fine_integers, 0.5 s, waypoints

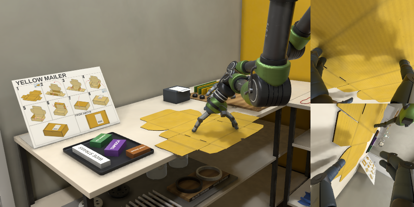R 636 -173 868, 0 94 -34, -49 30 82, 82, tips 0 -50 146, 12 49 147, -12 49 147. L 467 -8 809, 13 -11 -99, 58 81 -2, 126, tips 0 94 133, 12 -92 135, -12 -89 137. Base. Camera -307 1022 1306, 72 -64 -28, -67 -74 -5
63605,-17344,86791,-5905,22887,15964,8173,0,-5004,14554,1151,4879,14659,-1151,4879,14659,46724,-789,80904,9076,28394,-1007,12610,0,9355,13288,1151,-9185,13468,-1151,-8908,13662,0,0,0

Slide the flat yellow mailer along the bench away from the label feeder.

63975,-17216,86282,-6078,22873,15974,8258,0,-5021,14506,1151,4953,14625,-1151,4953,14625,43801,77,83475,6511,28512,-940,12610,0,8180,14010,1152,-8242,14043,-1152,-8145,14126,-22,-6,-1
